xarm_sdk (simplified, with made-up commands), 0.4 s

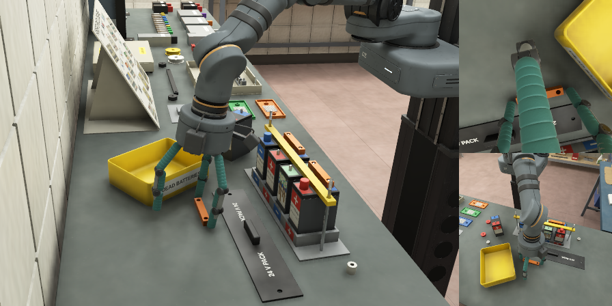R 658 334 17, 17 1 -99, 54 -83 9, 109. Camera 779 1178 561, -20 -87 -45, -98 21 4
arm.set_servo_cartesian([657.9, 333.9, 17.2, 174.8, -8.4, 33.9])
arm.set_gripper_position(727)

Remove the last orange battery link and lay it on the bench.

arm.set_servo_cartesian([635.9, 341.9, 67.6, 174.8, -8.3, 33.9])
